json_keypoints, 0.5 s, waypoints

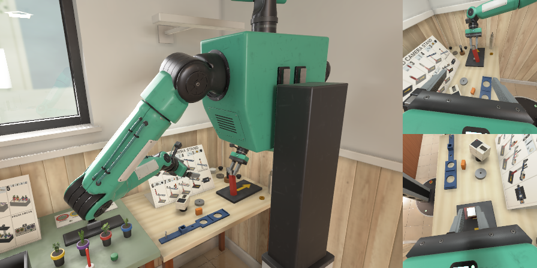R 558 -297 157, -9 59 -80, 99 15 -1, 28. L 458 46 305, 33 -82 -46, -93 -20 -31, 110. Base. Camera -489 548 766, 82 -50 -26, -52 -85 -3
{"right": {"points": [568.8, -367.9, 253.0, 533.8, -300.8, 156.8, 581.3, -293.8, 156.4]}, "left": {"points": [418.6, 144.8, 360.1, 398.0, 33.0, 284.5, 518.9, 59.3, 324.5]}, "base": [0.0, 0.0, 0.000]}

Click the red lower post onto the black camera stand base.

{"right": {"points": [564.9, -369.4, 250.9, 546.3, -299.6, 154.5, 566.1, -296.7, 154.9]}, "left": {"points": [419.0, 144.7, 359.7, 398.5, 32.9, 284.2, 519.3, 59.2, 324.2]}, "base": [-0.1, 0.0, 0.000]}
